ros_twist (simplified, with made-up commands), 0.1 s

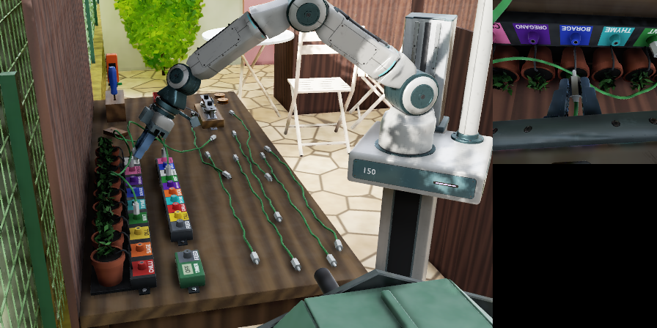R 471 -607 139, 43 -40 -81, 68 73 0, 15. Base. Camera 1598 255 699, -83 -40 -39, -44 90 0

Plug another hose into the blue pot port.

twist: {linear: {x: 0.019, y: -0.016, z: -0.136}, angular: {x: -0.14, y: -0.15, z: 0.29}}
gripper: {position: 0.000}
cmd_vel: {linear: {x: 0.000, y: 0.000}, angular: {z: 0.00}}
